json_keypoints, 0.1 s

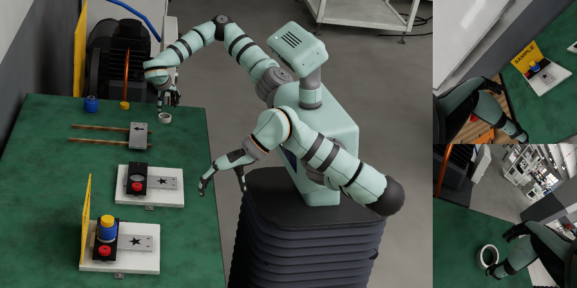R 400 -451 54, 0 0 -100, -77 -64 0, 62, tips 13 2 104, 18 76 106, 4 77 105. L 437 399 292, 0 0 -100, -100 0 0, 81, tips 13 10 103, 18 -89 104, 3 -90 105. Base. Camera 844 1564 1121, -27 -82 -50, -96 23 13
{"right": {"points": [400.3, -451.8, 174.2, 431.6, -424.9, 54.3, 368.9, -477.6, 54.1], "thumb": [12.7, 2.0, 104.5], "index": [18.1, 76.4, 105.8], "middle": [3.7, 76.5, 105.4]}, "left": {"points": [436.8, 398.8, 411.8, 386.7, 398.6, 291.7, 487.3, 398.8, 291.9], "thumb": [12.7, 10.3, 103.3], "index": [17.8, -89.1, 104.3], "middle": [3.4, -89.5, 105.2]}, "base": [0.0, 0.0, 0.000]}

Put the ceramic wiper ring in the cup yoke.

{"right": {"points": [401.9, -450.3, 162.8, 433.0, -423.3, 42.9, 370.3, -476.0, 42.8], "thumb": [12.5, 2.2, 104.5], "index": [18.1, 76.6, 105.8], "middle": [3.7, 76.7, 105.4]}, "left": {"points": [437.1, 398.7, 411.7, 386.9, 398.5, 291.7, 487.5, 398.7, 291.7]}, "base": [-0.1, -0.1, 0.000]}
